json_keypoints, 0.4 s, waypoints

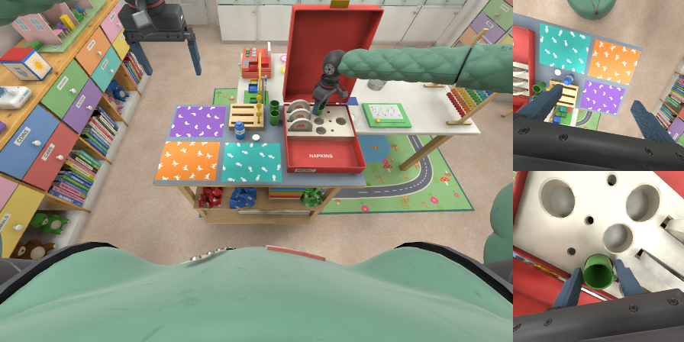R 807 -282 823, 0 0 -100, -70 71 0, 51. L 579 202 1162, 0 0 -100, 0 100 0, 110. Base. Head 0 60. Camera 130 0 1456, 49 0 -87, 0 -100 0
{"right": {"points": [807.0, -282.0, 942.6, 832.3, -307.8, 822.8, 782.3, -257.0, 822.5]}, "left": {"points": [578.4, 202.3, 1282.4, 578.6, 267.3, 1162.4, 578.7, 137.3, 1162.4]}, "base": [0.0, 0.0, 0.000], "head": [0.000, 1.051]}

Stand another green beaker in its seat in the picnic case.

{"right": {"points": [794.6, -273.2, 1016.0, 819.1, -298.8, 895.9, 769.1, -248.0, 896.0]}, "left": {"points": [578.4, 202.5, 1282.4, 578.6, 267.4, 1162.3, 578.7, 137.4, 1162.4]}}
